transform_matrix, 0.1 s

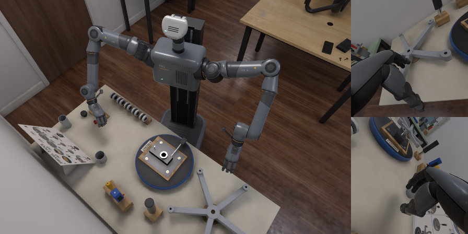R 396 -419 155, 26 -4 -97, 51 85 10, 41, tips 17 18 124, 26 76 124, 6 76 124, -15 76 121. L 419 426 202, -1 0 -100, -100 0 1, 96, tips 17 13 122, 29 -106 123, 6 -107 125, -18 -107 121. Base. Camera 1021 329 1516, -50 -18 -84, -33 94 -1
right matrix: -0.820 0.510 0.259 0.396 0.519 0.854 -0.039 -0.419 -0.241 0.102 -0.965 0.155; gripper: 0.041; thumb: 0.017 0.018 0.124; index: 0.026 0.076 0.124; middle: 0.006 0.076 0.124; ring: -0.015 0.076 0.121
left matrix: -0.001 -1.000 -0.005 0.419 -1.000 0.001 0.002 0.426 -0.002 0.005 -1.000 0.202; gripper: 0.096; thumb: 0.017 0.013 0.122; index: 0.029 -0.106 0.123; middle: 0.006 -0.107 0.125; ring: -0.018 -0.107 0.121
base: 0.000 0.000 0.000

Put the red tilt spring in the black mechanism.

right matrix: -0.839 0.518 0.166 0.377 0.522 0.853 -0.024 -0.461 -0.154 0.066 -0.986 0.126; ring: -0.016 0.076 0.121
left matrix: -0.001 -1.000 -0.006 0.420 -1.000 0.001 0.002 0.427 -0.002 0.006 -1.000 0.201
